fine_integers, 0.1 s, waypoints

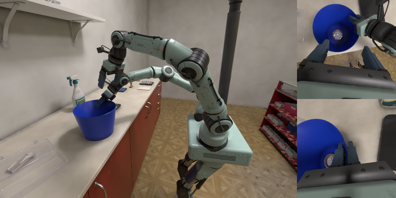R 640 132 132, 64 34 -69, 34 -93 -15, 12. L 502 206 301, 44 -16 -88, -34 -94 0, 88. Camera 154 785 486, 22 -90 -39, -97 -24 1
63987,13193,13172,-26346,-3771,-10734,1224,50175,20616,30088,29265,-5156,7242,8800

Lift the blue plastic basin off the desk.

63980,13218,14133,-26328,-3818,-10772,0,50159,20640,30098,29294,-5145,7131,8800
